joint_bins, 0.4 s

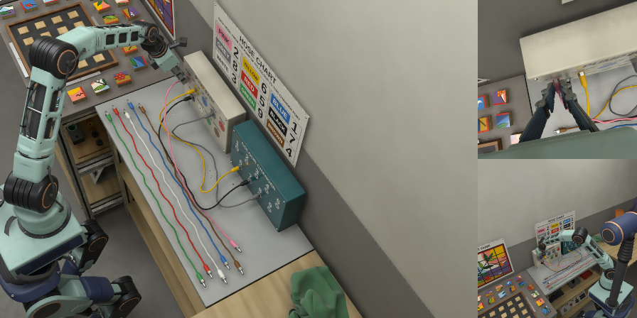R joints -38 35 -17 87 -5 37 34, 642 229 142, 42 -4 -91, -10 -100 0, 14. Torso joints 316. Base. Camera -12 -875 1543, 37 42 -83, 81 -58 6

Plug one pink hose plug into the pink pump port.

128 128 128 129 128 127 128 54 128 128 128 128
